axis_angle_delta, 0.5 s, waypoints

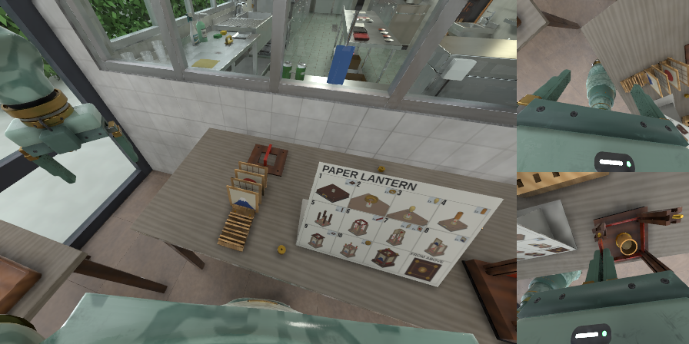R 253 -655 1037, 12 -2 -99, -18 -98 0, 4. L 349 364 1137, 0 0 -100, 57 -82 0, 110. Base. Camera 128 6 1414, 64 5 -77, 8 -100 0

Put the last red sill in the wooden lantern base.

right position: -0.1 0.0 -10.8; rotation: -0.69 -0.40 0.60 0.2; gripper: 0.0
left position: 0.0 0.0 0.0
base: 0.0 0.0 0.0
